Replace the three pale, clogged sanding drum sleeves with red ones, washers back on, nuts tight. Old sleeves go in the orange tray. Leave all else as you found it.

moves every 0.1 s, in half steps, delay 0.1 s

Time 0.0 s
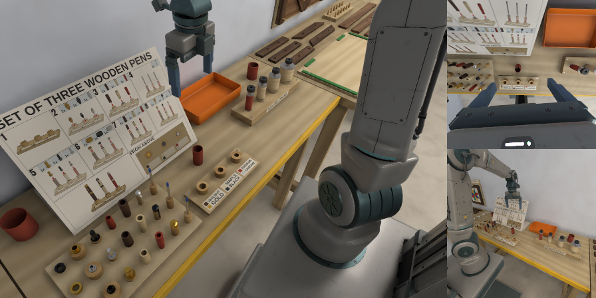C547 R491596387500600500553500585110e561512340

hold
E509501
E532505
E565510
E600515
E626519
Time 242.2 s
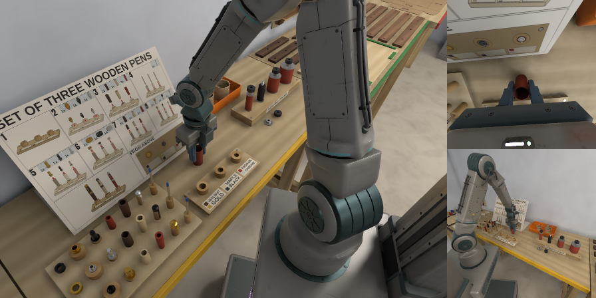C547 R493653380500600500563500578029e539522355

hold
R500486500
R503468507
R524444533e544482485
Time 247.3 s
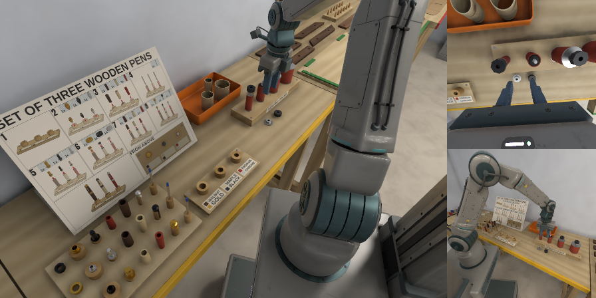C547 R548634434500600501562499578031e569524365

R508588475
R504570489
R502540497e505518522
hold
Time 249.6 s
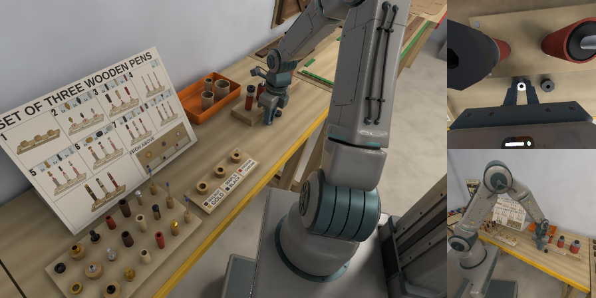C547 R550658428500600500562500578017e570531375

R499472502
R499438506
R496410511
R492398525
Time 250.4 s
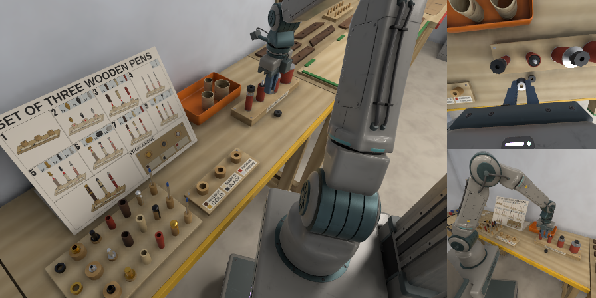C547 R547630438500600500562500578017e569525365

R478478571
R487506546500500500500
R494522517
R500526500
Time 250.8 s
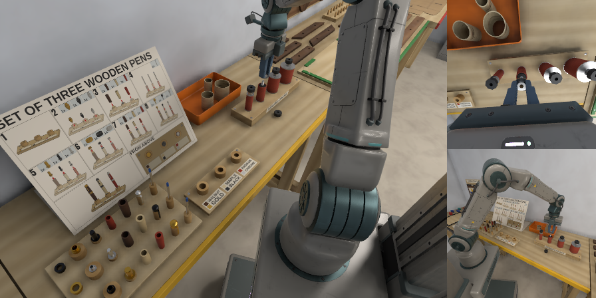C547 R543627450500600500563500578017e568530373

R501520498
R500512500
R500508500
hold
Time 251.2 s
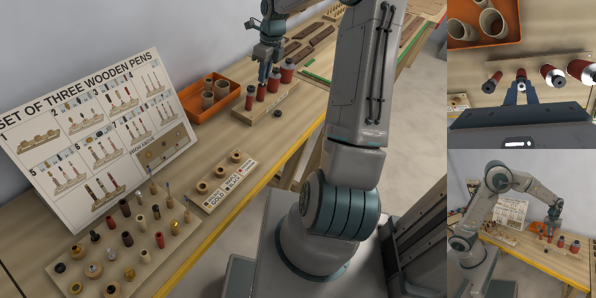C547 R543631450500600500562500578017e568531375

hold
hold
R500510500
R500518500
R500522500
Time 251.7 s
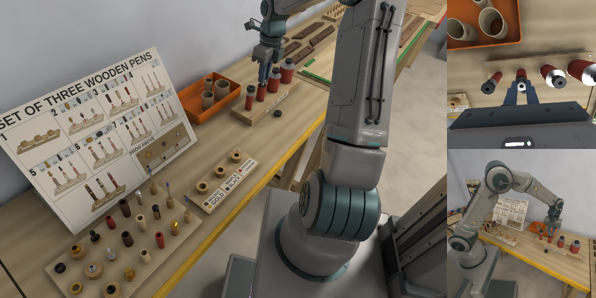C547 R543632450500600500562500578017e568532375

R500516500
hold
R500502500500500500515
hold
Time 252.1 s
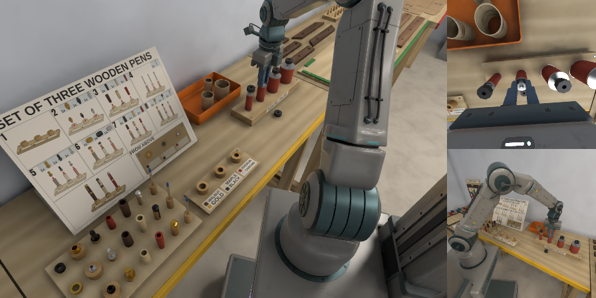C547 R543635450500600500562500578017e568533377

hold
hold
hold
hold
R500494500
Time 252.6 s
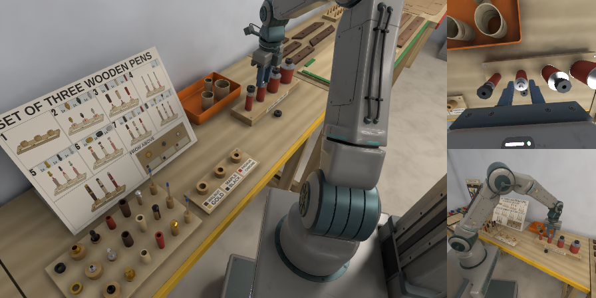C547 R543635450500600500562500578032e568533377

R500486500
R500474500
R506470494500500500507
R538484472
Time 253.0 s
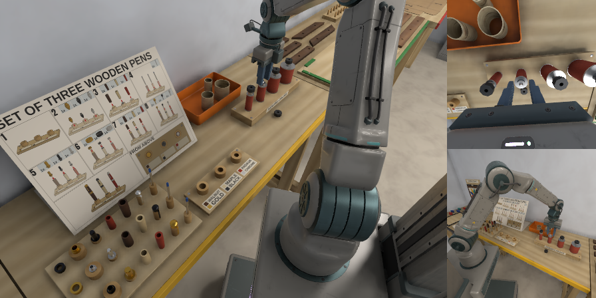C547 R543632450500600500562500578032e568532376

R571510447
R576556443
R559592456e533510508
R531602476
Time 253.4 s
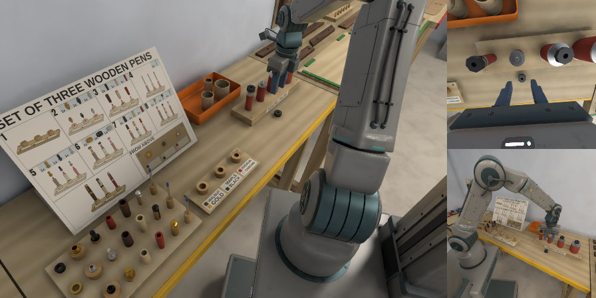C547 R556638440500600500562500578039e572528370

R516584489
R503548495
hold
hold
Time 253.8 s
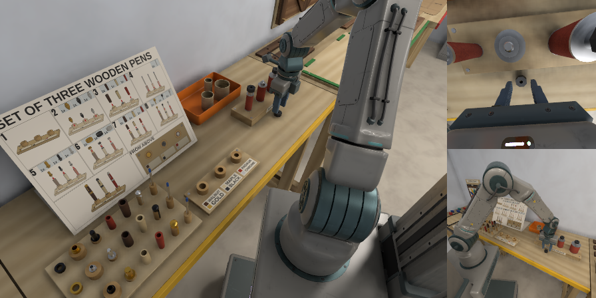C547 R559652438500600500562500578039e575533375

hold
R500516500500502500500
R500530500500504500500
R500532500
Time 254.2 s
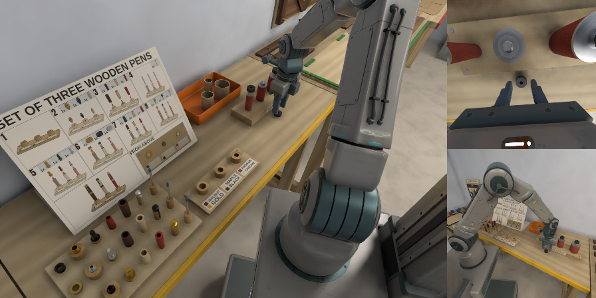C547 R559654438500600500563500578039e575533376

R500522500500502500500
R502514501
R502510501
hold
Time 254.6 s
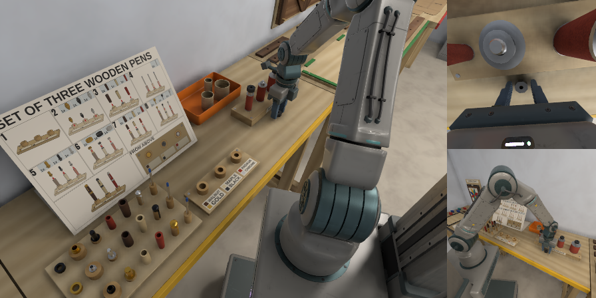C547 R559658438500600500564500577039e575536379

hold
hold
R500500500500500500461
hold
hold
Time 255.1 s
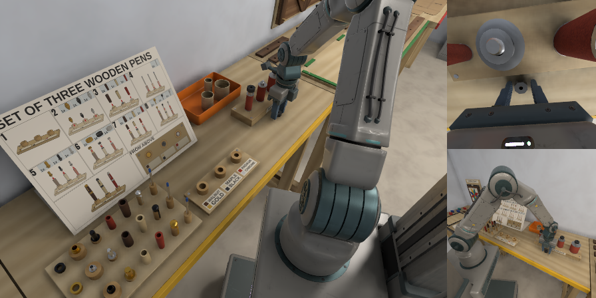C547 R559659438500600500564500577030e575536379

hold
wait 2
R498488499
R497470501
R492426505
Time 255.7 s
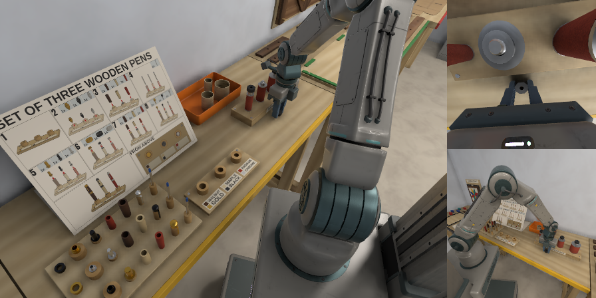C547 R559657438500600500564500577025e575536379

R484388511500498500500
R465372523
R448384536500498500500
R435416550e478502505
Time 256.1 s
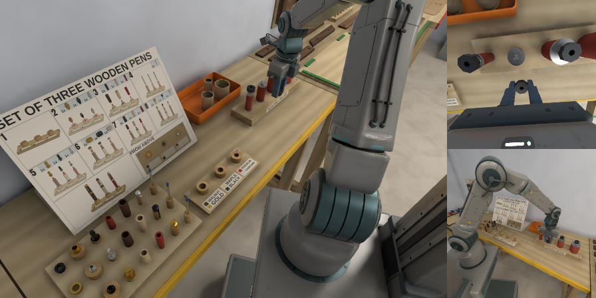C547 R554635442500600500563500577025e572528370

R432452550500498500500e479518527
R456492534500498500500
R480520514
R499526502
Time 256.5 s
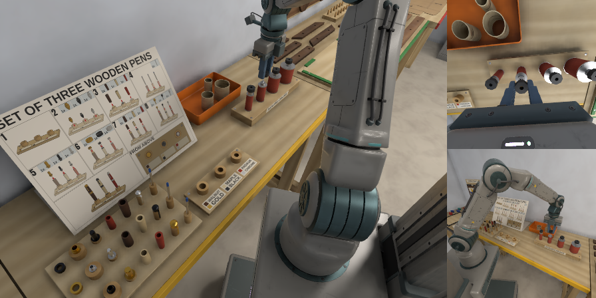C547 R543628450500600500562500578025e568530373

R503522499
R500514500
R500508500
R500504500
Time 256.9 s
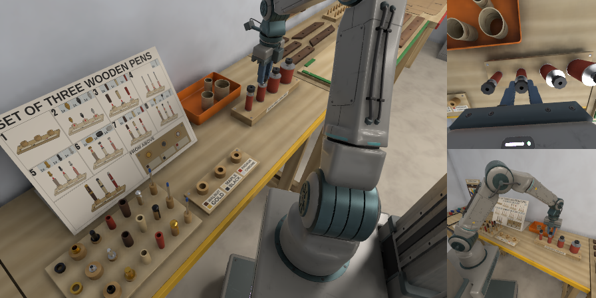C547 R543632450500600500562500578025e568532375

hold
hold
R500502500500546500500
R500502500500592500500
R500502500500614500500
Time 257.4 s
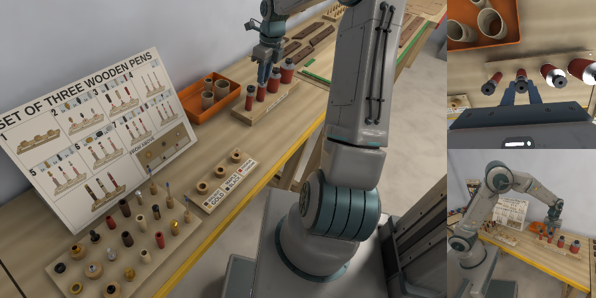C547 R543632450500600500570500571025e567532375

R500502500501616503500
R500502500502616501500e474496496
R498502499502616501500
R498502499501616503500
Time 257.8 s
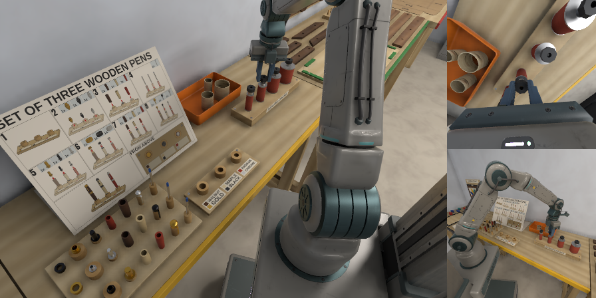C547 R543632450501600500600499497025e560531374

R497502501501616503500
R497502501501616503500
R497502501501616503500
R497502501502616501500e474500496
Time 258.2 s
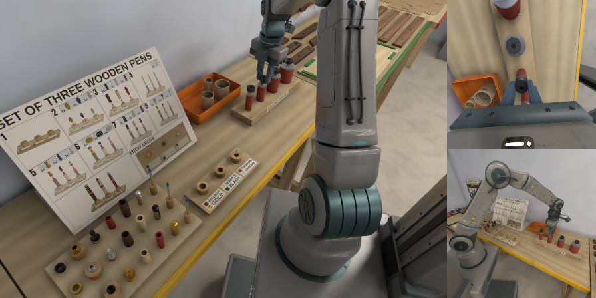C547 R543632450501600500566499424025e554530373

R497500501502614501500
R496500502501614503500
R496500502502616501500
R496500502502616501500
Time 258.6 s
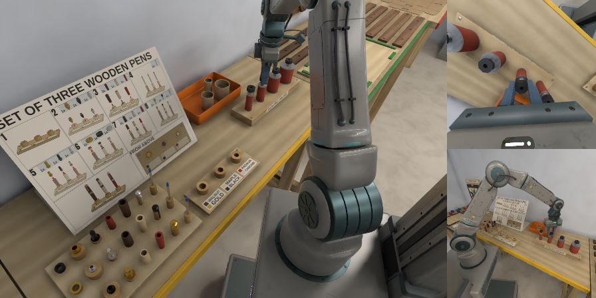C547 R543632449500600499489499401025e548531373

R496500502502616501500
R496500502502616501500e473504498
R495500504502612501500
R495500504502598501500
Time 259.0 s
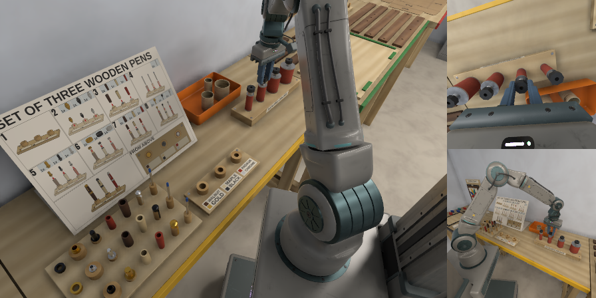C547 R543632449500600499420500441025e541532372

R497500505502582501500
R498502503502572501500e453516497
R497496505502550501500e448518494
R497490505502522501500
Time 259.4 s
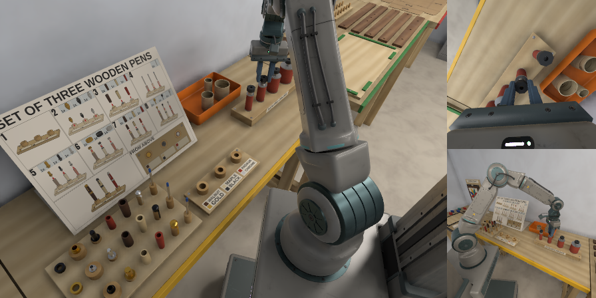C547 R543632449500600499400500499025e535534372

hold
R497488505
hold
hold
R498488503502500501510
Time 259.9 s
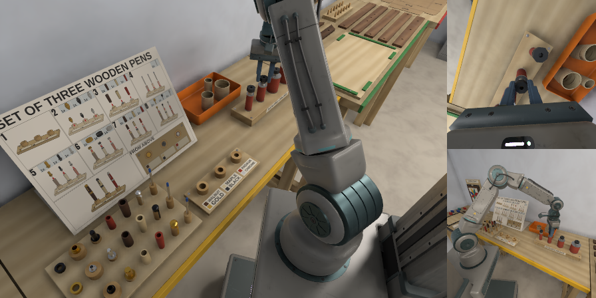C547 R543632449500600499400500509025e531535371

R498488503502500501508
hold
hold
R502502501500484500500
